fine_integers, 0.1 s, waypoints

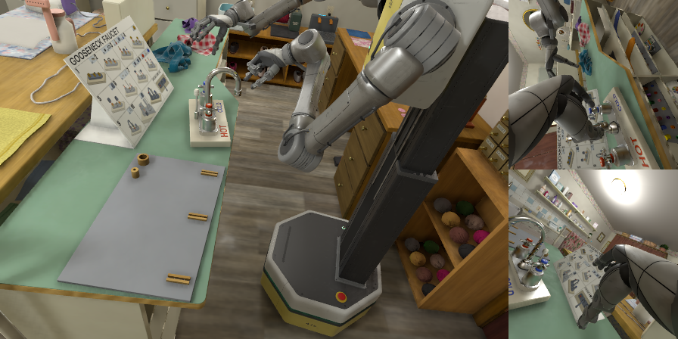R 698 -210 1031, 27 55 -79, 35 70 62, 104, tips 9 -10 133, 25 112 135, 6 113 135, -11 113 131. L 473 -44 1006, 54 46 -70, -63 78 2, 29, tips 14 -20 134, 16 -82 135, 6 -47 80, -11 -44 71. Base. Camera 273 934 1479, 11 -75 -66, -96 -25 12
69795,-21000,103129,6500,27630,9547,10370,875,-1002,13305,2487,11229,13490,649,11272,13533,-1137,11316,13132,47341,-4449,100629,-7850,22462,3548,2854,1355,-2007,13425,1635,-8227,13537,641,-4735,8037,-1062,-4362,7091,0,0,0

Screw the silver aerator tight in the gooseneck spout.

69797,-21009,103140,6501,27632,9532,10370,876,-993,13308,2491,11222,13493,654,11266,13535,-1140,11305,13136,46883,-4989,102481,-7083,24655,2309,2760,1320,-2006,13423,1627,-8206,13534,637,-4730,8115,-1066,-4380,7071,57,1,0
